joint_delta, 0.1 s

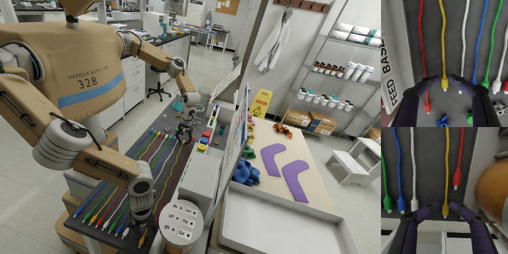R joints 75 19 -119 51 -53 7 124, 468 -292 27, 4 0 -100, 100 8 4, 16, tips 0 -17 146, 0 16 147. L joints 74 24 -112 65 -58 -2 138, 424 276 26, 0 0 -100, -100 -8 0, 16, tips 0 17 146, 0 -16 146. Torso joints 617. Base. Camera 625 -572 752, -16 81 -57, 94 30 16

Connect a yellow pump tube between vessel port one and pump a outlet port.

R485473488439500536482501t500500500i500500500 L492493498483507504493501t500500500i500500500 B500500500
